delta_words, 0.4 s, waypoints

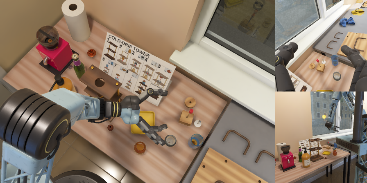R 130 1037 331, 97 24 6, -1 26 -97, 110, tips 0 -72 176, 30 125 157, 0 62 178, -30 125 157. Base. Camera 1505, 3 93 37, 100 -3 0

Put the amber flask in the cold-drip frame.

R left 37 down 93 near 16 tipnear 5 cw 2 tipleft 3 close 18t500511500i500500500m500493500r500500500 B500500500
